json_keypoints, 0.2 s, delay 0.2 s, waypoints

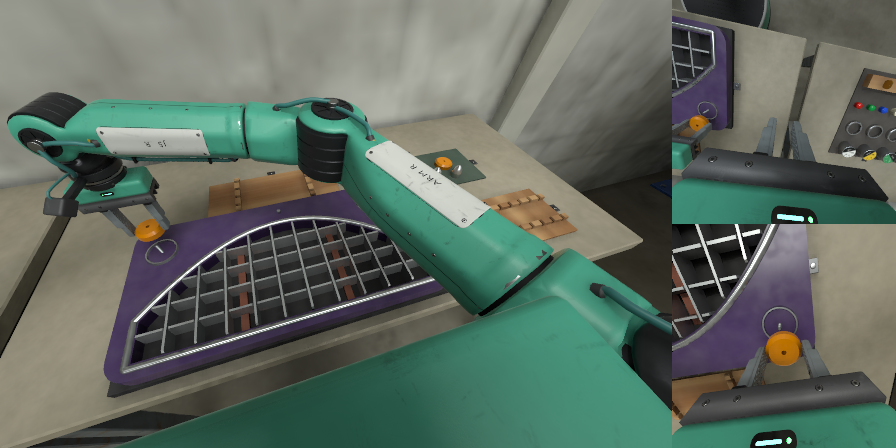R 540 251 955, -2 1 -100, 0 100 1, 51. L 413 483 1107, 0 0 -100, -1 100 0, 22. Base. Head -17 50. Camera 128 -19 1341, 61 -19 -77, -29 -96 0
{"right": {"points": [542.0, 249.8, 1075.2, 539.8, 215.4, 954.9, 539.9, 286.3, 955.5]}, "left": {"points": [412.9, 483.4, 1226.9, 413.1, 504.7, 1106.9, 413.4, 462.3, 1106.9]}, "base": [0.0, 0.0, 0.000], "head": [-0.296, 0.874]}

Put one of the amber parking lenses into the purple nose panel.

{"right": {"points": [518.8, 246.8, 1057.6, 516.6, 216.7, 937.4, 516.6, 278.9, 937.9]}, "left": {"points": [414.4, 484.4, 1226.8, 413.4, 504.6, 1106.7, 413.7, 462.2, 1107.0]}, "base": [0.1, 0.1, 0.000]}
